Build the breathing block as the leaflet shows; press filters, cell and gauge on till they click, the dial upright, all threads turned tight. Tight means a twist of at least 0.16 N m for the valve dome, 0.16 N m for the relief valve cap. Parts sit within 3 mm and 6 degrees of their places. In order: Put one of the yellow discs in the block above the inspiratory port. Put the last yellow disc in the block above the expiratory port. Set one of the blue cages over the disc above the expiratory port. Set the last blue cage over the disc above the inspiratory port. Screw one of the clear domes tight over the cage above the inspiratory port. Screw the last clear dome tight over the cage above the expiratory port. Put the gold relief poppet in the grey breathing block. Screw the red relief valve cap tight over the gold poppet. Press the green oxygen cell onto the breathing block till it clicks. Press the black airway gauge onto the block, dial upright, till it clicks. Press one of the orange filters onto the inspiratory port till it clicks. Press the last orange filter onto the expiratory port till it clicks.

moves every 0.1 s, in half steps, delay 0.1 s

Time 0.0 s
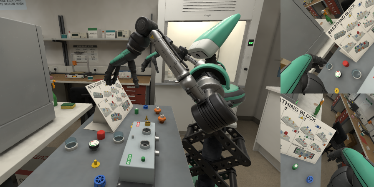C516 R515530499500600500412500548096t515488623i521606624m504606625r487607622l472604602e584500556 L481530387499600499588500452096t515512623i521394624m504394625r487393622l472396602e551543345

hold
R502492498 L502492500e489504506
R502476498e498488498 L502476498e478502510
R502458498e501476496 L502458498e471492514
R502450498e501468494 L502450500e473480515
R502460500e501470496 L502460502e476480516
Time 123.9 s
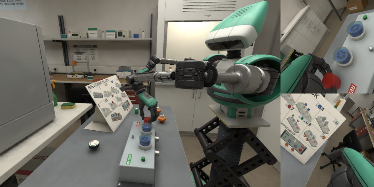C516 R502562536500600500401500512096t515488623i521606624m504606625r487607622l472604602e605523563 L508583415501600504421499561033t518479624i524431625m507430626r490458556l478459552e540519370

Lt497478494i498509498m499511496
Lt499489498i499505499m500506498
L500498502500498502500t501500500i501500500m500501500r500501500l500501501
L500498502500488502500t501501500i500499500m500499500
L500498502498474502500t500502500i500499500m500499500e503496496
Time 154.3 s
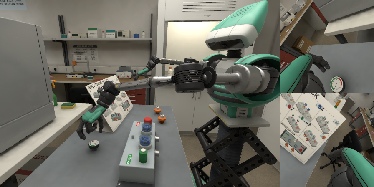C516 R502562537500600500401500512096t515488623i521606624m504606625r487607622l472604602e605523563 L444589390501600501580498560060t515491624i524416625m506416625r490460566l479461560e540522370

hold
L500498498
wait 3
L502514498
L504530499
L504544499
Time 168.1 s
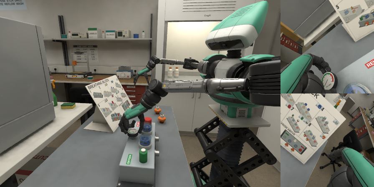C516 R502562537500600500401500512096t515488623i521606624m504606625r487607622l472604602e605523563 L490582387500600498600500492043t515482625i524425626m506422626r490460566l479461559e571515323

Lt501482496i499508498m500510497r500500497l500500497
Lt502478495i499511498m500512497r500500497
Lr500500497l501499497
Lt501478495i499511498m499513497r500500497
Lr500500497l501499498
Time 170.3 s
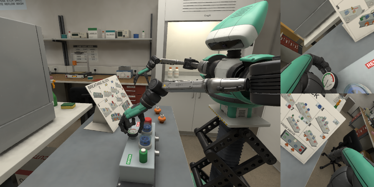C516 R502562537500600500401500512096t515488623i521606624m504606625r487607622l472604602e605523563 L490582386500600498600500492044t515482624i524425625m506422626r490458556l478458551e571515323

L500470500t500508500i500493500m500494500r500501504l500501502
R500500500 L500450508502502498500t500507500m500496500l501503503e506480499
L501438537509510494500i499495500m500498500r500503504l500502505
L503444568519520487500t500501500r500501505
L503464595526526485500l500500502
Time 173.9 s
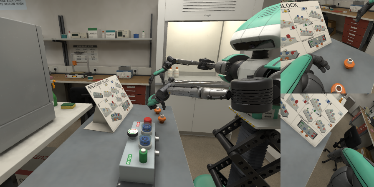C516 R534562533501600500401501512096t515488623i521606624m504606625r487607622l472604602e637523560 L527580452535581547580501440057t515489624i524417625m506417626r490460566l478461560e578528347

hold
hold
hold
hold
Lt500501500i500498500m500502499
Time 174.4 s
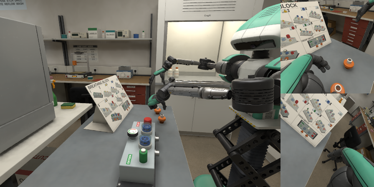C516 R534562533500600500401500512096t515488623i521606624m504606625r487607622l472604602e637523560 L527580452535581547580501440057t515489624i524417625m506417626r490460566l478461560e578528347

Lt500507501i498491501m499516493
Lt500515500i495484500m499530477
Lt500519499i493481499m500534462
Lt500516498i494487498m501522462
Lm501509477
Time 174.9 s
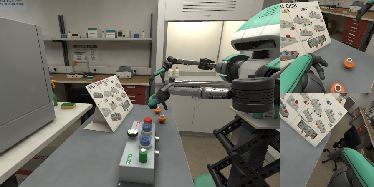C516 R534562533500600500401500512096t515488623i521606624m504606625r487607622l472604602e637523560 L527580452535581547580501440064t515503625i519401625m505448602r490460566l478461560e578528347

Lm501503491
Lm500501494
Lm500500495
hold
hold
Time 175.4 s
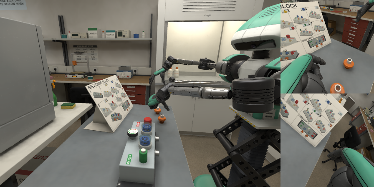C516 R534562533500600500401500512096t515488623i521606624m504606625r487607622l472604602e637523560 L527580452535581547580501440071t515512623i516395624m506457575r490460566l478461560e578528347

L504510503t500491501i500509501
L507522504t500486501i500515501
L509530504t500485501i500515501
L507528504t500488500i500513500
L504518503t499487500i499514500
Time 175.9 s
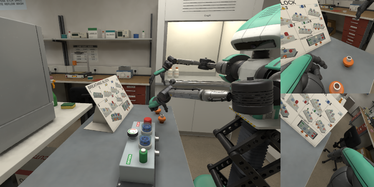C516 R534562533500600500401500512096t515488623i521606624m504606625r487607622l472604602e637523560 L528584453535581547580501440049t515497624i516411625m506457574r490460566l478461560e578530347

Lt500486500i500513500
Lt500488500i500512500
Lt500490500i500505500
Lt500498500i500504500
Lt500498500
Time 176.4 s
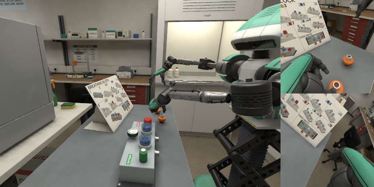C516 R534562533500600500401500512096t515488623i521606624m504606625r487607622l472604602e637523560 L528586453535581547580501440023t515480624i515427625m506457574r490460566l478461560e578531348

Li500503500
L504508501t500500499i499500500
L510522502t500497500i500502500
L510524502t500499500i500499500
L506514501
L505512505
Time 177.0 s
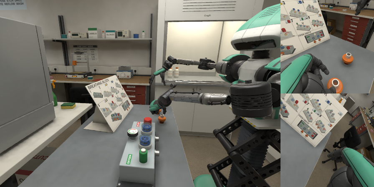C516 R534562533500600500401500512096t515488623i521606624m504606625r487607622l472604602e637523560 L530589453535581547580501439020t515478624i515429625m506457574r490460566l478461560e578532348

L510524512
L513530517i500501500
L511528516t500499500
L510520512t500495500i500505500
L507512507
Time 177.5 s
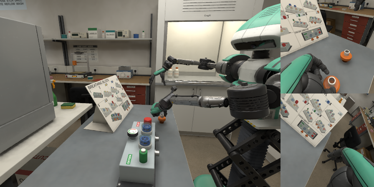C516 R534562533500600500401500512096t515488623i521606624m504606625r487607622l472604602e637523560 L532595456535581547580501439020t515478624i515429625m506457574r490460566l478461560e578535349

L504504503t500496500i500505500e497492504
Lt500496500i500505500e498492502
Lt500496500i500505500
L500500500t500496500i500505500
Lt499496500i500505500
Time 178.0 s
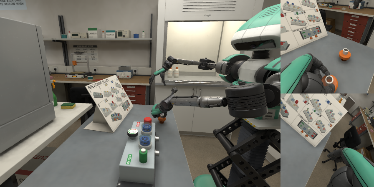C516 R534562533500600500401500512096t515488623i521606624m504606625r487607622l472604602e637523560 L533597457535581547580501439010t515471624i516436626m506457574r490460566l478461560e577534350

Lt500496499i500505499
Lt501491497i502510496m500500497r500500497l501500498
Lt502485495i503515494
Li502513495m500500497r500500497l501500497
Li501513496m500500497r500500497l501500497
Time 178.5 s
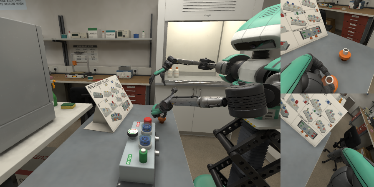C516 R534562533500600500401500512096t515488623i521606624m504606625r487607622l472604602e637523560 L533597457535581547580501439007t515470624i516439625m506457572r490460564l479461558e577534350

Lm500500497r500500497
L501494496500500502500i502514496m500500497r500500497l500500498
L502474490498502508500m500500497r500500497l500500498
L505460475498506518500
L513460447494514538500m500500497r500499498l500499498
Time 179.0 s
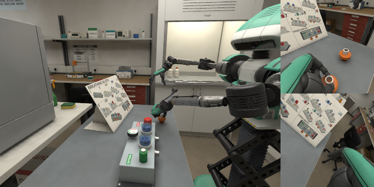C516 R534562533500600500401500512096t515488623i521606624m504606625r487607622l472604602e637523560 L533595456533582546579502439007t515469624i515438625m506456567r490460560l479461554e577533349

L520474420489522553500
L526484401486526560500e559474412
L526494391484528560500m500499498r499499499l500499499e572480408
L527500387482528560500e581490412
L525504385478528557500e588500420
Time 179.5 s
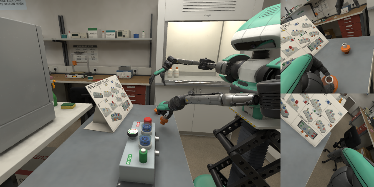C516 R534562533500600500401500512096t515488623i521606624m504606625r487607622l472604602e637523560 L536589436502594535561527425007t515469624i515438625m506456564r490459558l479460552e589526331

L525508385477528554500r500499499l500499499e592502429
L523510384473528554500e597500436
L521512386471526553500
L519516386467526551500
L515518385465524550500
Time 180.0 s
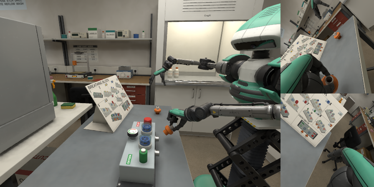C516 R534562533500600500401500512096t515488623i521606624m504606625r487607622l472604602e637523560 L540591407462590520526531409007t515469624i515438625m506455563r490458556l478458551e612526313

L513520386461524551500
L510524390459524551500
L504526399458522549500
L497526416459516543500
L488522440464512536500
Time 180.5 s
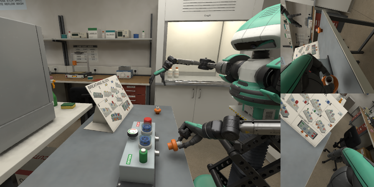C516 R535562533500600500401500512096t515488623i521606624m504606625r487607622l472604602e637523560 L542595379429570504499505400007t515469624i515438625m506455563r490458556l478458551e635528306

L474516466477508522500
L467512483490504510500
L477506493
L491502496498500502500
hold
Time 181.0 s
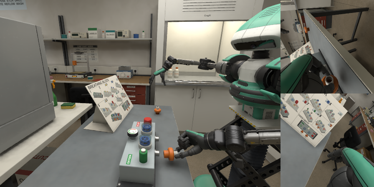C516 R534562533500600500401500512096t515488623i521606624m504606625r487607622l472604602e637523560 L536599370417556498493487401007t515469624i515438625m506455563r490458556l478458551e635529306

L502498500
hold
hold
hold
L499500496500504502500
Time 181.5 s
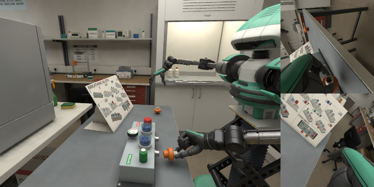C516 R534562533500600500401500512096t515488623i521606624m504606625r487607622l472604602e637523560 L536598370417556497494486401007t515469624i515438625m506455563r490458556l478458551e635529306

L498500491501508506500
L494498489502512509500
L494498491502512509500
L491496494501508506500
L490498498
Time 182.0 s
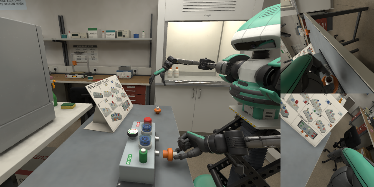C516 R535562533500600500401500512096t515488623i521606624m504606625r487607622l472604602e637523560 L535598368415552503488486402007t515469624i515438625m506455563r490458556l478458551e636529306

L487498502
L487500502
L487500502
L487500502
L488498500
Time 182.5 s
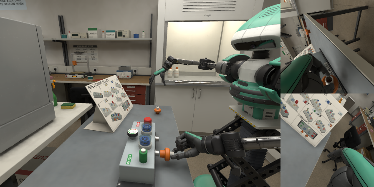C516 R534562533500600500401500512096t515488623i521606624m504606625r487607622l472604602e637523560 L532598368414551504487486402007t515469624i515438625m506455563r490458556l478458551e633529307

L487498502
L487498502
L487500502
L490500500
hold
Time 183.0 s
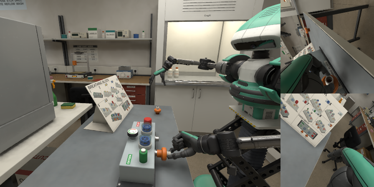C516 R534562533500600500401500512096t515488623i521606624m504606625r487607622l472604602e637523560 L529598368414551504487486402007t515469624i515438625m506455563r490458556l478458551e630529307

hold
hold
L500498500t501485496i503515495r500499499
L494498501
L490498500
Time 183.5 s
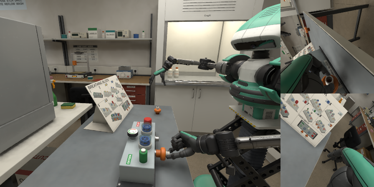C516 R535562533500600500401500512096t515488623i521606624m504606625r487607622l472604602e637523560 L528598368414551504487486402007t515469624i516438626m506455563r490457556l478458551e629529307

L488498500
L484498499
L480498500
L476496499
L473496501
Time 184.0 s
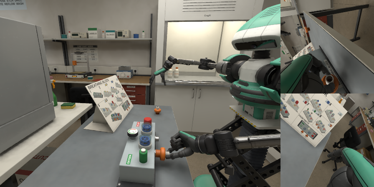C516 R535562533500600500401500512096t515488623i521606624m504606625r487607622l472604602e637523560 L527598368415552504486486402007t517469624i517438626m506455563r490457556l478458551e627528308

L469496500
L465496499
L494502501500500500500
hold
L494502501500500500500
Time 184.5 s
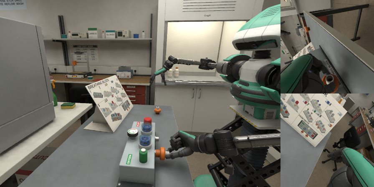C516 R535562533500600500401500512096t515488623i521606624m504606625r487607622l472604602e637523560 L527598368415552504487486402007t517469624i517438626m506455563r490457556l478458551e627528308

hold
hold
hold
L498498500500500502500
L506498499
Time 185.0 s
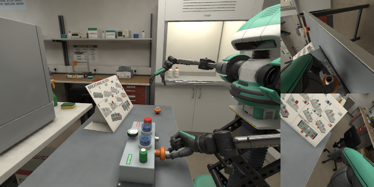C516 R535562533500600500401500512096t515488623i521606624m504606625r487607622l472604602e637523560 L527598369415552504487486402007t517469624i516438625m506455563r490457556l478458551e627528308

L506500499
hold
hold
L502500500t500489497i501512496
Lt500496499i500504499
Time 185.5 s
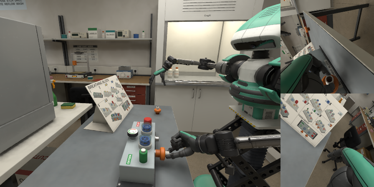C516 R534562533500600500401500512096t515488623i521606624m504606625r487607622l472604602e637523560 L527598368414551504487486402007t516469624i516438626m506455563r490457556l478458551e629529308

Lt500501500i500499500
Lt500501500
L504498499t500502500i500499500
L508494500t500499500i500501500
L524484501502500498500t500502500i500498500
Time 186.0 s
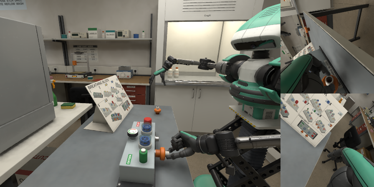C516 R534562533500600500401500512096t515488623i521606624m504606625r487607622l472604602e637523560 L528598368414551504487486402011t516471624i516436626m506455563r490457556l478458551e629529307

L538478506506498493500t500507500i500492499m500500502r500501504l500501503
L538482526520490473500m500501507r500501503
L525490550532482453500i499495500m500501509r500502507l501502506
L514496572541476441500m500501507r500501504l500501503
L512496582540472435500m500500504l500500503
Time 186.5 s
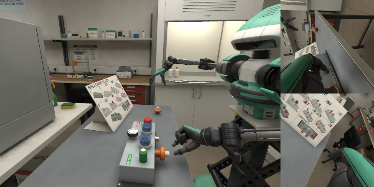C516 R535562533500600500401500512096t515488623i521606624m504606625r487607622l472604602e637523560 L536595375426567507494503400020t515478624i515428625m506457571r490459561l478460556e633529307

L508492591534472433500m500500502r500500502l500500502
L505486599527474436500
L496484611520478443500m500500501r500500502
L490482622510480449500r500500502l501500501
L482480629502478458500
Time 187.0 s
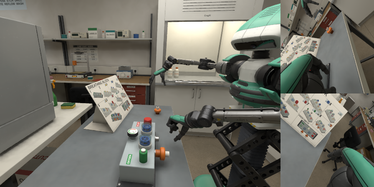C516 R535562533500600500401500512096t515488623i521606624m504606625r487607622l472604602e637523560 L538594400468593515522523405021t516478624i515428626m506457574r490459564l478460558e615526312

L481480633497476465500
L482482629498468471500l500501501
L485484625499460473500
L488486622503450474500
L488488620507438475500
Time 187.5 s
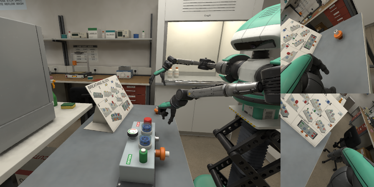C516 R534562533500600500401500512096t515488623i521606624m504606625r487607622l472604602e637523560 L535590432493599509551512415021t515478624i515428626m506457574r490459566l479461560e588518333

L487490616515430476500
L488492610523424478500e456526587
L490494602528422481500e465534583
L489494596534422484500e471542582
L490494592537426487500e478548577
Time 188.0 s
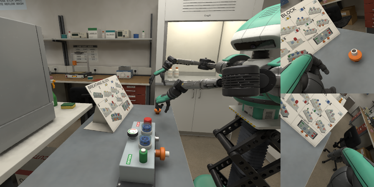C516 R534562533500600500401500512096t515488623i521606624m504606625r487607622l472604602e637523560 L532587461503597525592507460021t515478624i515428626m506457574r490459566l478461560e575521356

L493494586539430488500e485550576
L498494573536440491500e492544568
L498492559532452494500
L500492543526464495500
L502494533521472496500
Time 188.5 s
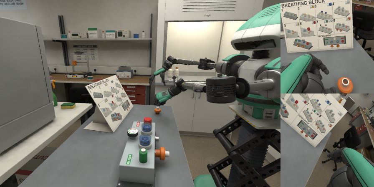C516 R534562533500600500401500512096t515488623i521606624m504606625r487607622l472604602e637523560 L531585481492585552599502512021t516478624i515428626m506457574r490459566l478461560e571532374

L502496521515484499500
hold
L500498500500498500500
hold
L500498500500500500500
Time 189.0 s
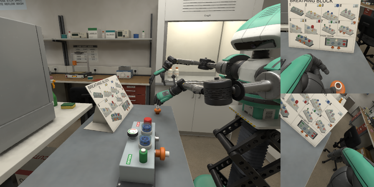C516 R534562533500600500401500512096t515488623i521606624m504606625r487607622l472604602e637523560 L531584484487581557597500522021t516478624i515428626m506457574r490459566l478461560e572536379

L500504502
L502518509
L505532517
L503540523e502516529
L499542526
